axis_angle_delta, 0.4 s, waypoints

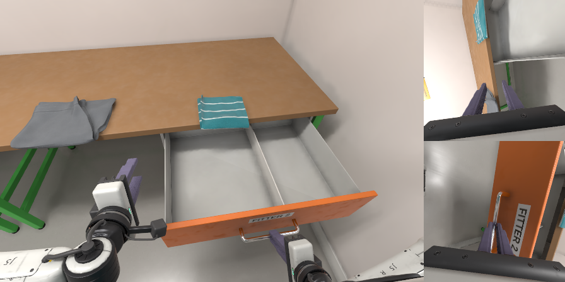R 292 -229 678, 67 2 -74, 74 2 67, 12. L 457 148 885, 91 0 -42, -42 0 -91, 45. Base. Head -9 49. Camera 147 -12 1328, 65 -10 -75, -15 -99 0

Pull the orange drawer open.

right position: -0.8 0.2 -0.2; rotation: -0.34 0.89 0.31 1.6; gripper: 0.0
left position: 0.0 0.0 0.0
base: 0.0 0.0 0.0
